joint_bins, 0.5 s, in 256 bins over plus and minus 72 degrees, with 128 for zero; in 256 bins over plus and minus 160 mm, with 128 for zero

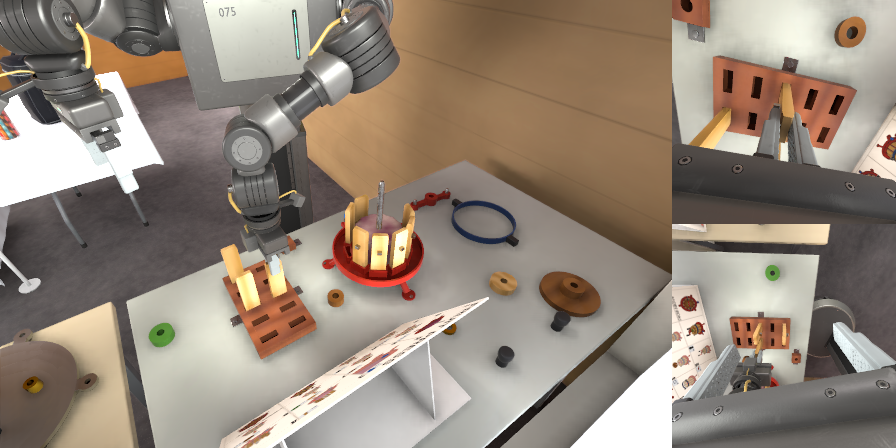R joints 135 36 -127 119 -67 27 -135, 460 -280 380, 0 0 -100, -84 -54 0, 110. L joints 92 -15 -120 76 -60 9 110, 484 -68 116, 0 0 -100, 95 30 0, 11. Torso joints 785. Base. Camera 1011 -44 669, -74 16 -65, 24 97 -3

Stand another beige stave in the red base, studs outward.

128 128 128 128 128 128 128 255 141 132 135 141 124 134 132 0 129 128 128 128
